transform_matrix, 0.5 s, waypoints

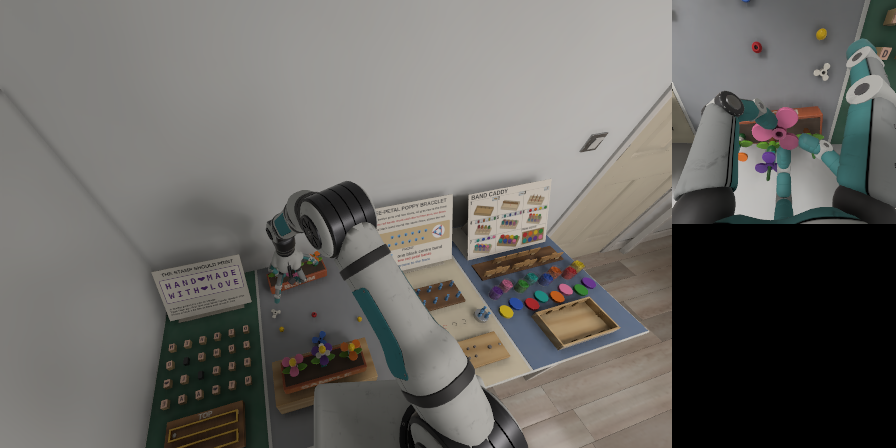R 576 315 163, 0 0 -100, 66 75 0, 35, tips 0 -25 132, 98 -32 140, 15 20 132, -15 21 132, -98 -31 140. Base. Camera 23 185 1009, 69 -4 -72, -5 -100 0
matrix: -0.754 0.657 -0.003 0.576 0.657 0.754 -0.004 0.315 0.000 -0.005 -1.000 0.163; gripper: 0.035; thumb: 0.000 -0.025 0.132; index: 0.098 -0.032 0.140; middle: 0.015 0.020 0.132; ring: -0.015 0.021 0.132; little: -0.098 -0.031 0.140
base: 0.000 0.000 0.000

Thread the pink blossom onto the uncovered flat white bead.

matrix: -0.940 0.341 -0.002 0.629 0.341 0.940 0.004 0.380 0.003 0.003 -1.000 0.184; gripper: 0.020; thumb: 0.000 -0.023 0.131; index: 0.099 -0.032 0.140; middle: 0.014 0.018 0.131; ring: -0.014 0.018 0.131; little: -0.098 -0.032 0.140
